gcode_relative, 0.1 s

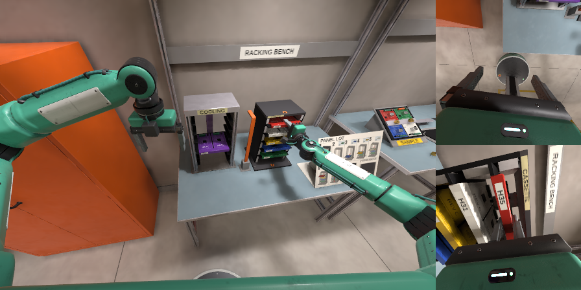R 781 -385 1080, 99 14 0, 0 0 100, 18. L 475 158 1211, 0 0 -100, 0 -100 0, 110. Base. Camera 138 -4 1528, 73 -2 -68, -3 -100 0

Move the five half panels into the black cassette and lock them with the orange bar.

T1 G91 G1 X-0.1 Y-0.1 Z-0.8 A0.0 B0.5 C0.0 S33.9
